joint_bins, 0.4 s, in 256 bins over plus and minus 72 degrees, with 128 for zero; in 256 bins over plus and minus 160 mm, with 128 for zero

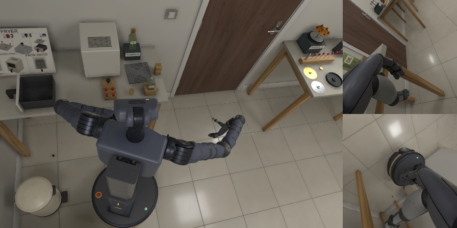R joints 40 51 -35 43 87 -97 117, 496 -462 828, 31 78 -54, -71 -19 -68, 96, tips 15 -12 123, 21 106 124, 4 106 125, -13 107 122, -28 104 102. L joints 32 48 -83 127 -1 -49 45, 366 58 835, 24 -6 -97, -64 74 -20, 31, tips 15 -24 124, 24 -69 125, 6 -70 125, -10 -40 66, -21 -39 60. Torso joints 752. Base. Camera -372 -77 2351, 49 -4 -87, 24 -95 18

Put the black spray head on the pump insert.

128 128 128 128 128 128 128 255 128 128 128 128 128 128 128 128 128 128 128 128 128 128 128 104 141 134 129 102 119 155 83 128 128 128 128 128 128 128 128 128 128 128 128 128 128 128 128 128 128 128
